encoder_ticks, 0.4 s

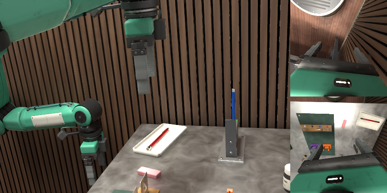R joints 90 22 -83 93 -90 97 -109, 593 -41 1069, 0 0 -100, 0 100 0, 110. L joints -13 15 -11 116 12 -100 17, 359 250 685, 0 0 -100, 0 100 0, 110. Torso joints 673. Camera 680 -679 1244, -14 94 -31, 99 11 -10
3073,2298,1100,3101,1027,3148,803,110,1902,2223,1920,3367,2188,914,2240,110,673

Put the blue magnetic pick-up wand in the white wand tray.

3071,2275,1091,3094,984,3117,805,87,1902,2223,1920,3367,2189,913,2239,110,673
